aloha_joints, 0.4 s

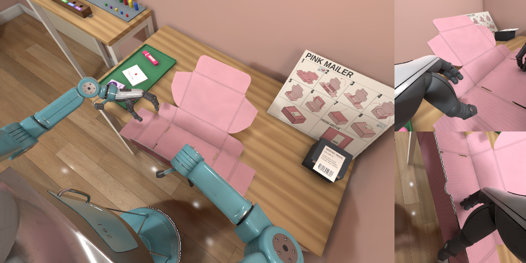R joints 66 29 -83 112 43 -82 43, 412 -74 834, -17 -28 -95, 77 56 -30, 96, tips 15 -13 123, 21 105 125, 4 105 126. L joints 18 36 -12 99 77 -55 -8, 493 195 867, -2 -58 -81, -91 36 -23, 63, tips 15 -8 124, 21 -85 125, 4 -86 125. Torso joints 303. Base. Camera 240 -197 1553, 38 24 -89, 57 -82 2
[0.306, 0.628, -0.203, 1.736, 1.350, -0.955, -0.141, 0.65, 0.015, -0.008, 0.124, 0.021, -0.085, 0.125, 0.004, -0.086, 0.125, 1.144, 0.503, -1.456, 1.948, 0.745, -1.428, 0.745, 1.00, 0.015, -0.013, 0.123, 0.021, 0.105, 0.125, 0.004, 0.105, 0.126, 0.303, 0.000, 0.000, 0.000]

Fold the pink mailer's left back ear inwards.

[0.302, 0.613, -0.157, 1.676, 1.267, -0.920, 0.123, 0.66, 0.015, -0.008, 0.124, 0.021, -0.085, 0.125, 0.004, -0.086, 0.125, 1.140, 0.498, -1.460, 1.922, 0.766, -1.421, 0.726, 1.00, 0.014, -0.012, 0.123, 0.021, 0.106, 0.123, 0.005, 0.115, 0.125, 0.303, 0.000, 0.000, 0.000]
